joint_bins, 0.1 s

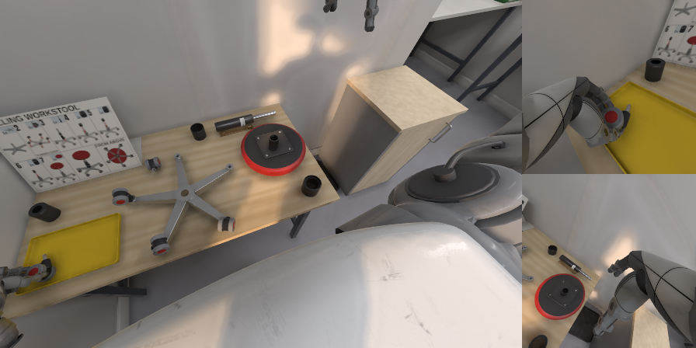R joints 43 95 -6 105 -89 88 -154, 507 -415 1250, 0 0 -100, 100 0 0, 104, tips 9 -10 133, 26 112 135, 7 113 135, -11 43 72. L joints -12 72 -33 101 0 -41 133, 473 593 734, 36 -20 -91, -49 -87 0, 41, tips 14 -22 133, 25 -80 135, 6 -79 135, -11 -44 68. Torso joints 728. Base. Head -25 57. Camera 116 -29 1413, 49 -23 -84, -42 -91 0

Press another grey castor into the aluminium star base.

128 128 128 128 128 128 128 255 128 128 128 128 128 128 128 128 128 128 128 128 128 135 130 139 135 120 127 65 128 128 128 128 128 128 128 128 128 128 128 128 128 128 128 128 128 128
